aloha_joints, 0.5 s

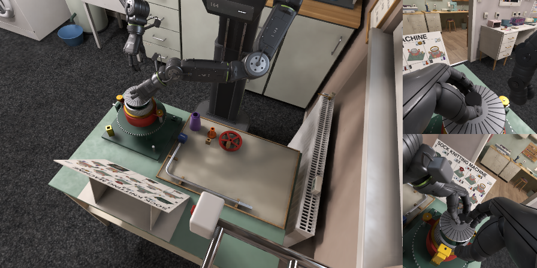R joints 75 82 -91 136 44 -54 73, 431 -250 327, 2 19 -98, 100 -2 2, 40, tips 13 13 105, 20 66 106, 5 66 106, -8 34 55, -18 33 50. L joints 52 -2 -74 72 36 -40 73, 510 -238 257, -18 -64 -74, -96 27 1, 21, tips 13 -22 104, 20 -55 105, 5 -56 105, -9 -36 47, -18 -35 43. Torso joints 842. Base. Camera 1046 237 981, -52 -18 -83, -38 92 4
[0.910, -0.029, -1.291, 1.259, 0.628, -0.695, 1.271, 0.25, 0.013, -0.022, 0.104, 0.020, -0.055, 0.105, 0.005, -0.056, 0.105, -0.009, -0.036, 0.047, -0.018, -0.035, 0.043, 1.305, 1.429, -1.591, 2.373, 0.771, -0.937, 1.274, 0.50, 0.013, 0.013, 0.105, 0.020, 0.066, 0.106, 0.005, 0.066, 0.106, -0.008, 0.034, 0.055, -0.018, 0.033, 0.050, 0.842, 0.000, 0.000, 0.000]

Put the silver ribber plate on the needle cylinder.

[0.930, -0.043, -1.347, 1.219, 0.623, -0.645, 1.318, 0.07, 0.017, -0.050, 0.093, 0.018, -0.041, 0.100, 0.005, -0.040, 0.099, -0.009, -0.035, 0.047, -0.018, -0.035, 0.043, 1.306, 1.431, -1.590, 2.375, 0.774, -0.938, 1.273, 0.50, 0.013, 0.013, 0.105, 0.019, 0.066, 0.106, 0.005, 0.066, 0.106, -0.008, 0.034, 0.055, -0.017, 0.033, 0.049, 0.841, 0.000, 0.000, 0.000]
